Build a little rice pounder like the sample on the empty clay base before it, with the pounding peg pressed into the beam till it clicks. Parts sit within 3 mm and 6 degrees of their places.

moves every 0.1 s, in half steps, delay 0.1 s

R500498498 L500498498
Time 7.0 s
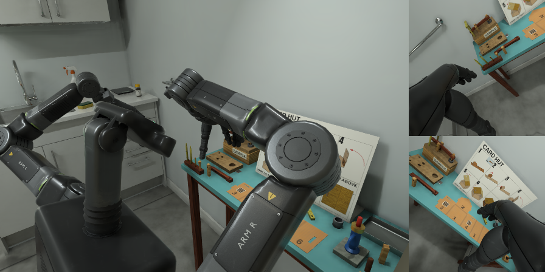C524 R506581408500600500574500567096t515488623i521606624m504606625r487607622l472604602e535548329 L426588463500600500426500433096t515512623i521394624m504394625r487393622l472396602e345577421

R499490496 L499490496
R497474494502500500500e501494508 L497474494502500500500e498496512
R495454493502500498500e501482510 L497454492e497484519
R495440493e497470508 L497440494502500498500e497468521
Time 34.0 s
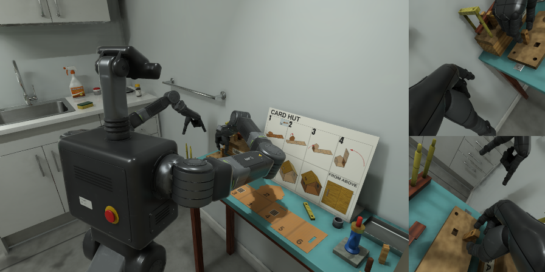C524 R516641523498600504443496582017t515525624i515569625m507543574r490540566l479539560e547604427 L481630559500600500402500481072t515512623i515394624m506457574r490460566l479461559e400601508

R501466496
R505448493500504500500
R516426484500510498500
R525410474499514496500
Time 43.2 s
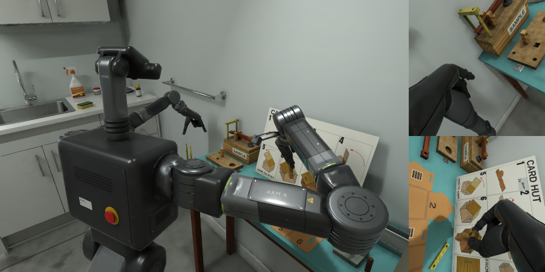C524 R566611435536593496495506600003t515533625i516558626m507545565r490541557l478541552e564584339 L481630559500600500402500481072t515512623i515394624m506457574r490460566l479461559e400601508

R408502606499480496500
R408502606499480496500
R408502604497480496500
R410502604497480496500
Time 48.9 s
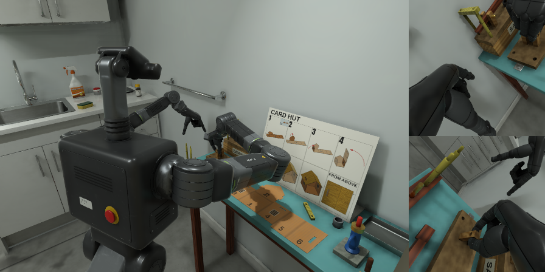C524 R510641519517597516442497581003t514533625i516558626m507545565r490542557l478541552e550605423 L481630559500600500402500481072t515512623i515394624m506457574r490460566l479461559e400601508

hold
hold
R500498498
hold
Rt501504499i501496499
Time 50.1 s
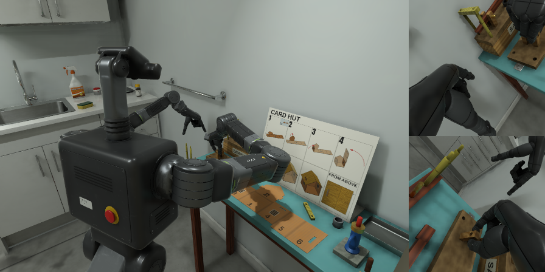C524 R510641519517597516442497581008t514530625i516561626m507545565r490542557l478541552e550605423 L481630559500600500402500481072t515512623i515394624m506457574r490460566l479461559e400601508

Ri500504499r500499506l500499503
Rt501500500m499501504r500500505l501498503
Rm499500502l501499503
Rm500500502r500500502
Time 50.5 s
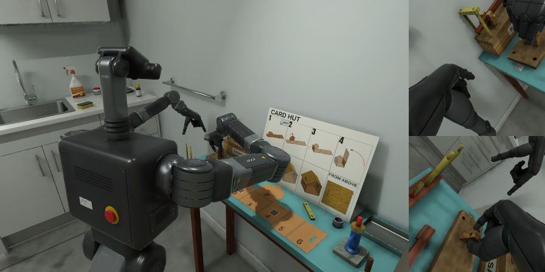C524 R510641519516597516442497581013t515527624i515566625m507544571r490540563l478539556e550605423 L481630559500600500402500481072t515512623i515394624m506457574r490460566l479461559e400601508

Rr500500502
Rm500500502l500500502
hold
Rm500499501
Rm500499501
Rt500497500i500503500
R500492498t500491500i500508500 L503498490504504499500
R501484496t500490500i500510500 L507498481508510499500
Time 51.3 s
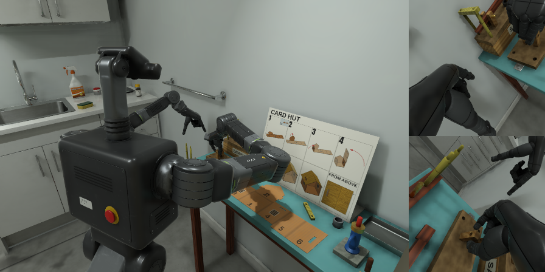C524 R510641519516597516442497581014t515527624i515567625m506543574r490540566l478539560e550605423 L481630559500600500402500481072t515512623i515394624m506457574r490460566l479461559e400601508

R505470491 L515498466514518500500
R514462482500498500500 L521498451522526499500
R531456461500494500500 L529500433528536500500
R552458440500490498500 L531502423532542499500e483516496
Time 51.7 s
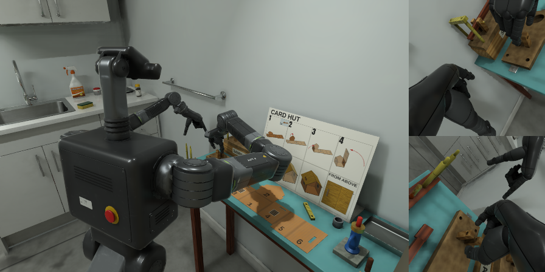C524 R511637518516597516441497581028t515517624i515577625m506543574r490540566l478539560e551603422 L483630554501600509400502492072t515512623i515394624m506457574r490460566l479461559e398604508

R569464417500486498500 L534500426532540499500
R580468406500484500500 L527502436528534498500
R583480399500484500500 L518500457518524499500
R584486397500484500500e544492395 L510500472510514499500
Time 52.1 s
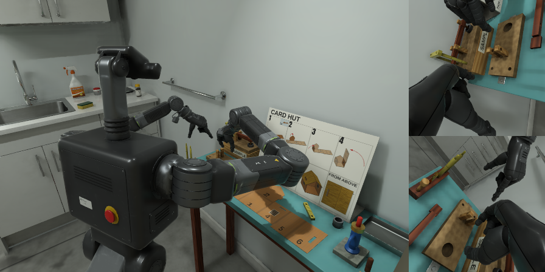C524 R523630504516597518435497576028t515517624i515577625m506543574r490540566l478539560e561601409 L490631541506596529402501518072t515512623i515394624m506457574r490460566l479461559e395606507

R584492395498484498500 L506498487506506499500
R586496391498484498500
R582500391498484500500
R582502391500484500500
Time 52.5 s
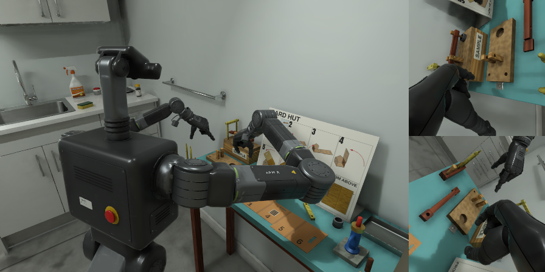C524 R539628483515597519427498569028t515517624i515577625m506543574r490540566l478539560e568600387 L491631538508594534403500525072t515512623i515394624m506457574r490460566l479461559e395607507

R584502391500482500500
R584502393500482498500
R584500393498484498500
R582500393498484498500e492472416
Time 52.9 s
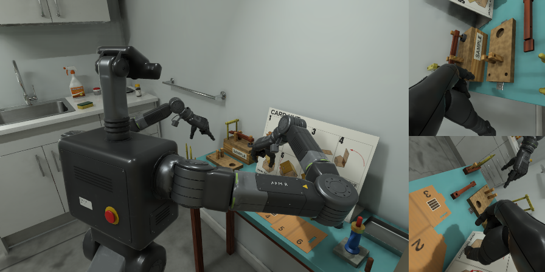C524 R556628463513597522420498560028t515517624i515577625m506543574r490540566l478539560e570598365 L492631538508594534403500525072t515512623i515394624m506457574r490460566l479461559e395607507

R582500393498484500500e489468425
R584500393500484500500
R582502395500484498500
R582506393498484498500
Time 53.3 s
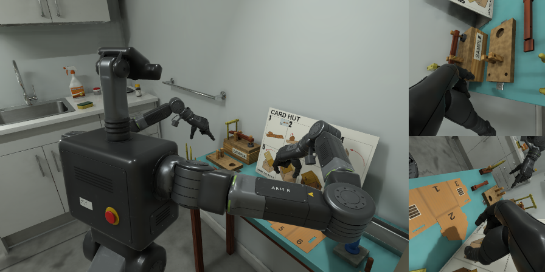C524 R572628442511597523414498551028t515517624i515577625m506543574r490540566l478539560e567592349 L492631538508594534403500525072t515512623i515394624m506457574r490460566l479461559e395608507

R578512398498484498500
R579520400498484498500
R574534407500484498500
R569542414500484498500
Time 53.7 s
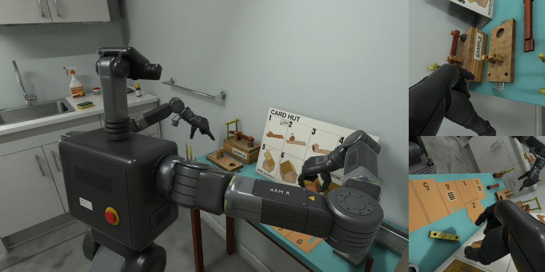C524 R589631422510597524409499541028t515517624i515577625m506543574r490540566l478539560e565589341 L492631538508594534403500525072t515512623i515394624m506457574r490460566l479461559e395608507

R558548425500486498500
R546548441498488498500
R529538464
R514526482498496498500
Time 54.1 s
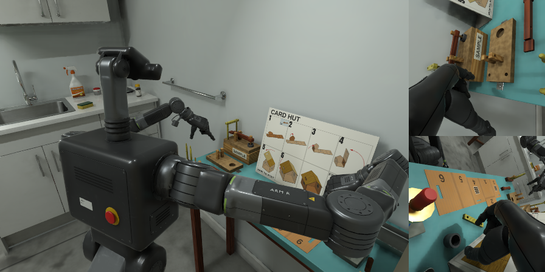C524 R601640407508596525405499532028t515517624i515577625m506543574r490540566l478539560e565590341 L492631538508594534403500525072t515512623i515394624m506457574r490460566l479461559e395608507

R503512493
L496498499
R498498498
hold
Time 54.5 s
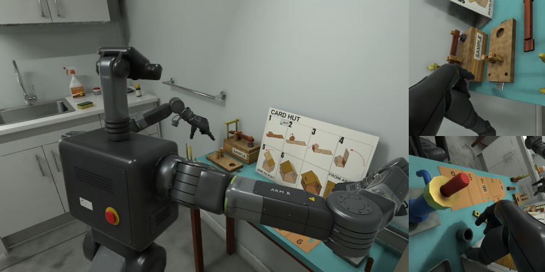C524 R603644405508597525405500530028t515517624i515577625m506543574r490540566l478539560e565591342 L491631538508594534403500525072t515512623i515394624m506457574r490460566l479461559e395608507

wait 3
R494496503 L496498501
hold
hold
L496498501
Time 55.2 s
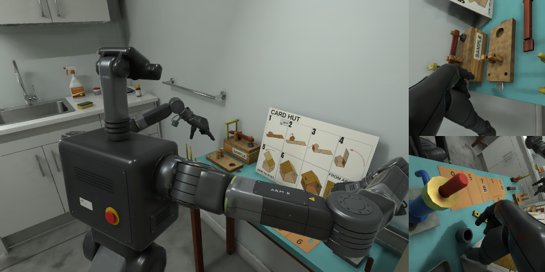C524 R603644405508597525405500530028t515517624i515577625m506543574r490540566l478539560e565591342 L491631538508594534403500525072t515512623i515394624m506457574r490460566l479461559e395608507

hold
hold
R496502499
R496508499
R496516499
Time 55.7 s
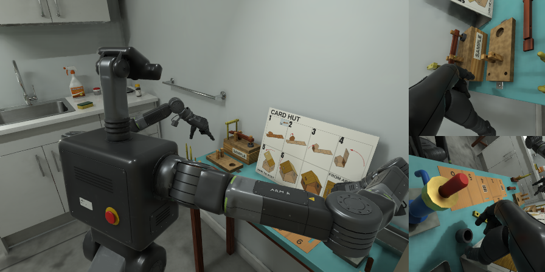C524 R602645405508597525405500530028t515517624i515577625m506543574r490540566l478539560e565591341 L491631538508594534403500525072t515512623i515394624m506457574r490460566l479461559e394608507

R498520500
R498520500
R496514501
R496506499
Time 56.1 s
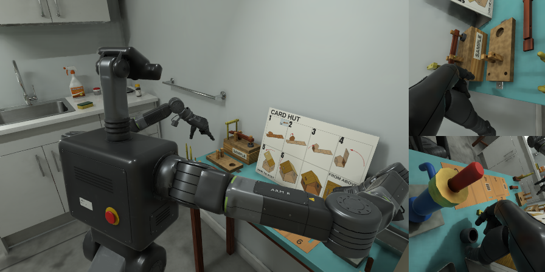C524 R602649405508597525405500530028t515517624i515577625m506543574r490540566l478539560e565592342 L491631538508594534403500525072t515512623i515394624m506457574r490460566l479461559e394608507

hold
hold
hold
Rt500506500i500495500
hold
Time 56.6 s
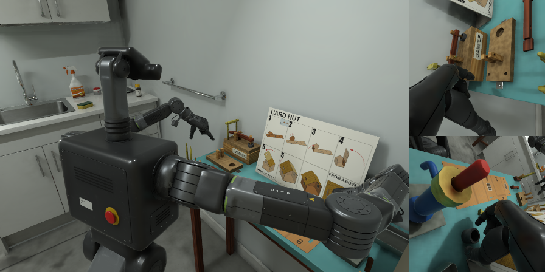C524 R602649405508597525405500530028t515517624i515577625m506543574r490540566l478539560e565592342 L491631538508594534403500525072t515512623i515394624m506457574r490460566l479461559e394608507

Rt500506500i500495500
Rt500505500i500496500
Rt500504500i500496500
Rt500504500i500496500
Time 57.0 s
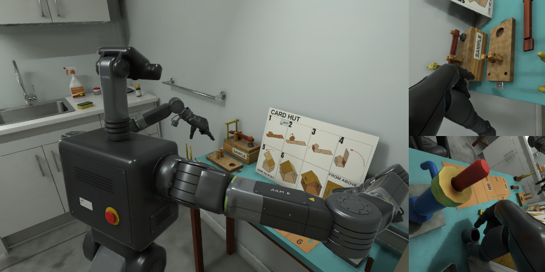C524 R602649405508597525405500530018t515524625i515571625m506543574r490540566l478539560e565592342 L491631538508594534403500525072t515512623i515394624m506457574r490460566l479461559e394608507

Rt500505500i500496500
Rt500505500i500496500
Rt500502499i500498499
Rt500506498i500493498m500500498r500500498l500501499
Rt501510497i501490497m500500497r500500497l501500497
Ri501491498m500500497r500500497l501501497
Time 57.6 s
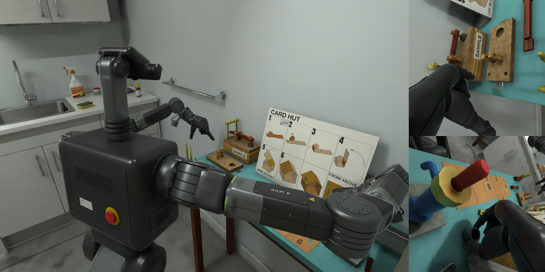C524 R602649405508597525405500530014t515527624i515568625m506543574r490540566l478539559e565592342 L491631538508594534403500525072t515512623i515394624m506457574r490460566l479461559e394608507

R498492500m500500497r500500497
R496486501i501491498m500500497r500500497l501501498
R488474512502502500500m500500497r500500497l500500498
R472464528502504500500m500500497r500500497l500500498
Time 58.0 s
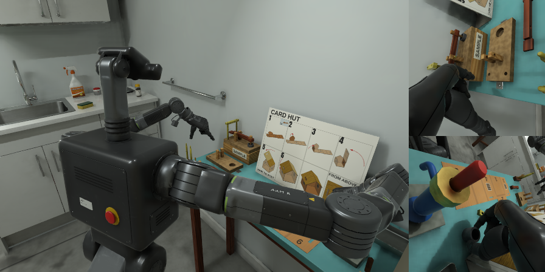C524 R602649405508597525405500530012t515528624i515568625m507543570r490541562l479540556e565592342 L491631538508594534403500525072t515512623i515394624m506457574r490460566l479461559e394608507

R453456553502506500500
R434454576504510501500m500500497r500501497l500501498
R422460590504512501500
R415468597506512501500m500500497r500501498l500501498
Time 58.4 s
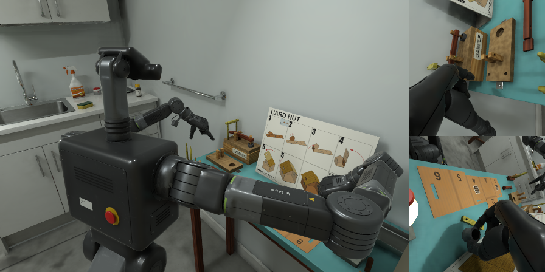C524 R594641414509596526406500534012t515528624i515567625m507543566r490541559l479540553e564590340 L491631538508594534403500525072t515512623i515394624m506457574r490460566l479461559e394608507

R412478603506512499500
R412486605506512499500e511516533
R412492605506510499500t500509498m500502499r500501499l500501499e515516546
R408498608506510501500
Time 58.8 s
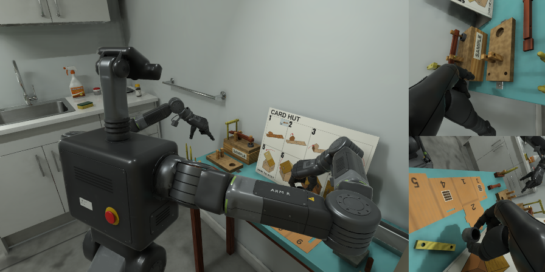C524 R578637434511595527409499542012t515528624i515567625m507543563r490541557l478541552e566592344 L491631538508594534403500525072t515512623i515394624m506457574r490460566l479461559e395608507

R409502610506512501500
R411502610506512501500
R412500607506512499500
R410500608506512499500
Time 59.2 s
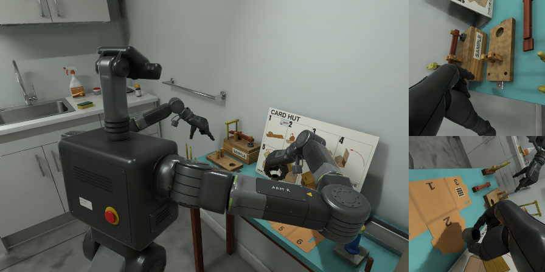C524 R561637455513595530413497549013t515528624i515567625m507545563r490542556l478542551e568597357 L491631538508594534403500525072t515512623i515394624m506457574r490460566l479461559e395607507

R410502608506512499500
R410502608506512499500e497522604
R414502607506512499500
R415502611506512499500
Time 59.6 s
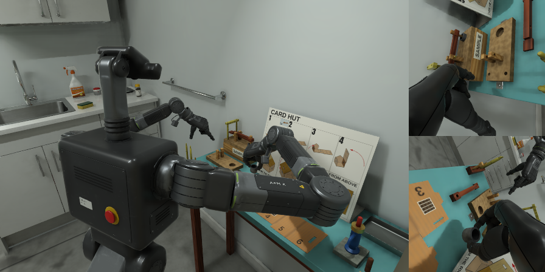C524 R544638476515594531417495555013t515528624i515567625m507545563r490542556l478542551e569603375 L491631538508594534403500525072t515512623i515394624m506457574r490460566l479461559e395607507

R424506602504510499500
R435512586504508499500
R454516563504508499500
R473516538
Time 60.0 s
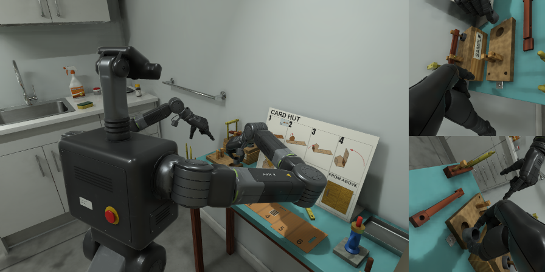C524 R529639497517593532421494561013t515528624i515567625m507545563r490542556l478542551e565607396 L491631538508594534403500525072t515512623i515394624m506457574r490460566l479461559e394607507

R488510516
hold
hold
R500500498
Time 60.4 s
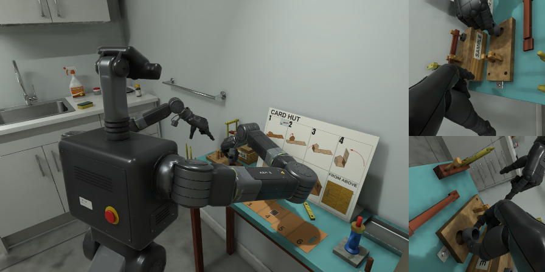C524 R525642502518593533422493562013t515528624i515567625m507545563r490542556l478542551e562608401 L491631538508594534403500525072t515512623i515394624m506457574r490460566l479461559e394607507

hold
hold
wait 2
R502498498
hold
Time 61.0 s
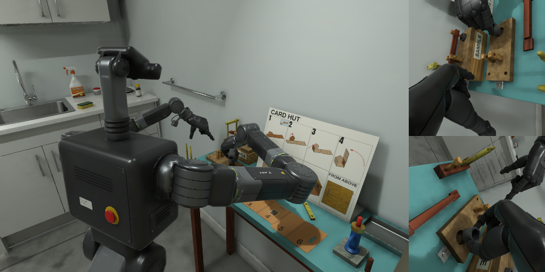C524 R525642502518593533422493562013t515528624i515567625m507545563r490542556l478542551e562608401 L491631538508594534403500525072t515512623i515394624m506457574r490460566l479461559e394608507

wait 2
R500500498
R499504496
R501508496
R501508496
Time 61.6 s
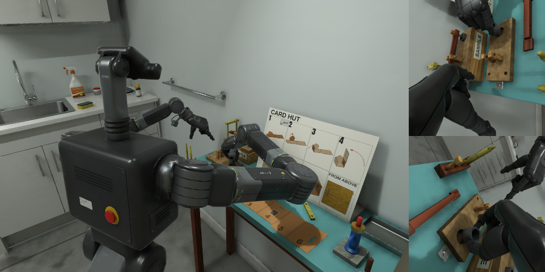C524 R526643502518593533422493562013t515528624i515567625m507545563r490542556l478542551e562609400 L491631538508594534403500525072t515512623i515394624m506457574r490460566l479461559e394608507

R501508496
R499506494
R497504494
R497502494
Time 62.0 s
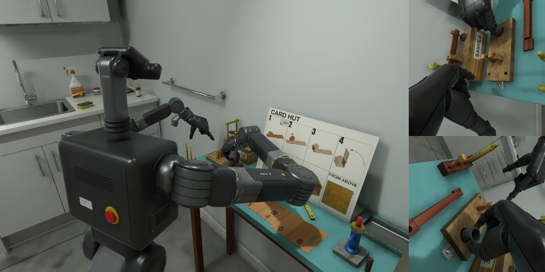C524 R526645501518593533422493562013t515528624i515567625m507545563r490542556l478542551e562610399 L491631538508594534403500525072t515512623i515394624m506457574r490460566l479461559e394608507

R497500496496500501500
R500500498492500503500
R500502502488500504500
R501504506484500502500
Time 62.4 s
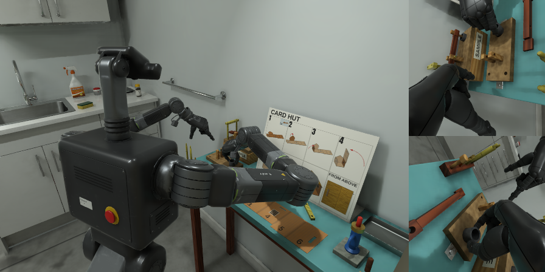C524 R526645501518593531422494562013t515528624i515567625m507545563r490542556l478542551e562610400 L491631538508594534403500525072t515512623i515394624m506457574r490460566l479461559e394608507

R499502506486500502500
R499500504490500501500e495488519
hold
hold
